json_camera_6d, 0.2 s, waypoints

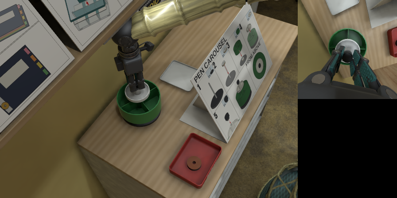R -46 -58 1062, 9 57 82, 32 76 -57, 27. Camera 1001, -9 -57 -81
{"arm": {"position": [-0.046, -0.058, 1.062], "rotation": [0.943, -0.311, 0.117, 0.321, 0.759, -0.567], "gripper": 0.027}}

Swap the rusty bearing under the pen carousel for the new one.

{"arm": {"position": [-0.046, -0.059, 1.061], "rotation": [0.945, -0.306, 0.114, 0.314, 0.760, -0.569], "gripper": 0.019}}
